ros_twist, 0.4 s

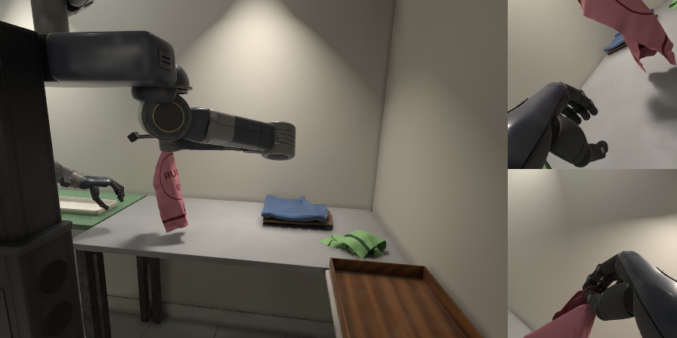R 430 -43 1150, 74 35 -58, 52 25 82, 0, tips 16 50 120, 23 59 125, 4 56 124, -12 52 122, -27 55 109. L 416 175 902, 29 -29 -91, -65 64 -40, 41, tips 15 -19 124, 21 -75 126, 4 -75 125, -13 -75 122, -28 -77 110. Base. Camera -523 -504 1259, 97 14 -21, 15 -99 2

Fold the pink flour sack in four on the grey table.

right_twist: {linear: {x: 0.003, y: -0.001, z: -0.005}, angular: {x: 0.00, y: 0.00, z: 0.00}}
right_gripper: {position: 0.000}
right_thumb: {thumb_x: 0.000, thumb_y: 0.000, thumb_z: 0.000}
right_index: {index_x: 0.000, index_y: 0.000, index_z: 0.000}
right_middle: {middle_x: 0.000, middle_y: 0.000, middle_z: 0.000}
right_ring: {ring_x: 0.000, ring_y: 0.000, ring_z: 0.000}
right_little: {little_x: 0.000, little_y: 0.000, little_z: 0.000}
left_twist: {linear: {x: 0.000, y: 0.000, z: 0.000}, angular: {x: 0.00, y: 0.00, z: 0.00}}
left_gripper: {position: 0.041}
left_thumb: {thumb_x: 0.000, thumb_y: 0.000, thumb_z: 0.000}
left_index: {index_x: 0.000, index_y: 0.000, index_z: 0.000}
left_middle: {middle_x: 0.000, middle_y: 0.000, middle_z: 0.000}
left_ring: {ring_x: 0.000, ring_y: 0.000, ring_z: 0.000}
left_little: {little_x: 0.000, little_y: 0.000, little_z: 0.000}
cmd_vel: {linear: {x: 0.000, y: 0.000}, angular: {z: 0.000}}
